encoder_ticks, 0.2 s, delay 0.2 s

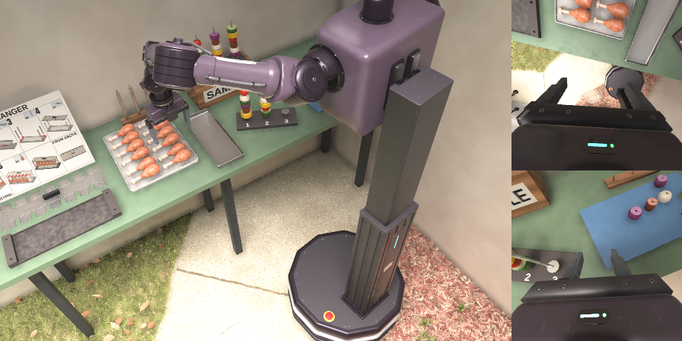R joints 52 44 -109 109 -4 -80 -53, 436 -183 102, 64 -30 -71, -43 -90 0, 51. L joints -39 122 17 100 -60 20 121, 452 431 293, 0 0 -100, 0 -100 0, 110. Torso joints 946. Base. Camera -533 803 1245, 54 -37 -76, -63 -77 -7
2645,2554,804,3285,1997,1133,1450,51,1603,3438,2241,3182,1370,2273,3423,110,946,0,0,2048

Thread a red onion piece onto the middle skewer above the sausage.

2654,2672,835,3181,2013,1329,1405,51,1604,3438,2241,3182,1370,2273,3423,110,946,0,0,2048
